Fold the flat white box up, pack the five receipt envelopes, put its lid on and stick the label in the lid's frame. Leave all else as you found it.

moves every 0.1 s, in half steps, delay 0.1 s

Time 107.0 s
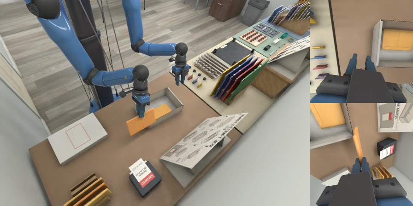C554 R501683361503591458554463425008e431664406 L559698431513595473410500456028e486668486

R557500583493502493500
R557500583493502493500
R557500583493502493500
R556502581493502493500
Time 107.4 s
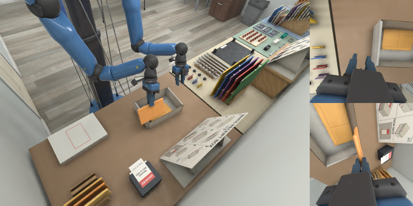C554 R514683380507588453551456426008e437661412 L558698431513595473410500456028e486668486

R552502575493502495500
R544502564493502495500
R526500539
hold
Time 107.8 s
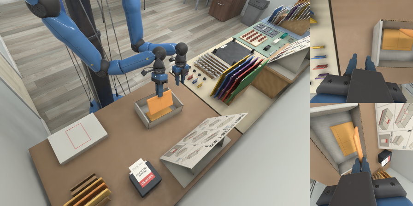C554 R524684394509585448548450428008e443659417 L559698431513595473410500456028e486668486

hold
hold
hold
hold
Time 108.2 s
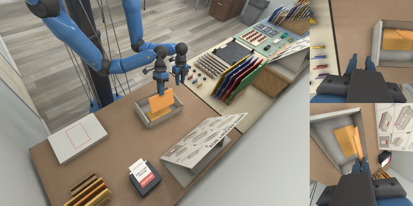C554 R525684395509585448548450428008e444658417 L558698431513595473410500456028e486668486

R509528491502500502500
R513556480507500503500
R515568476507500503500
R513570478507500503535
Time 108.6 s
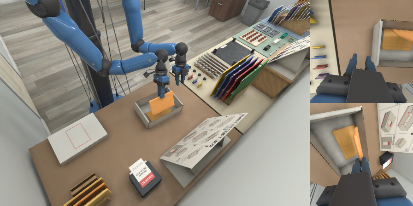C554 R527692392508586450549453426008e445658416 L558698432513595472410500456028e486668486

R512566484505500503500
R508558489505498503540
R500548502513498508540
R492540511522500513540
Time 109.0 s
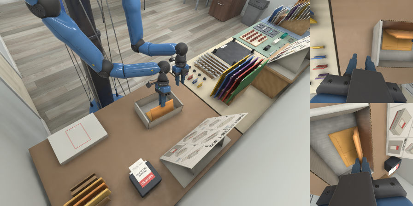C554 R529706389505589454551458424022e447657414 L558698431513595473410500456028e486668486

R488542516524500515540
R488548516524500515532
R492550511518500511500
R493546509511500508500
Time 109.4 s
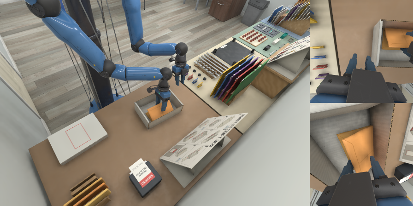C554 R527716392495595471554478419067e451655412 L558698431513595473410500456028e486668486

R497526507507500505500
R500508502
hold
hold
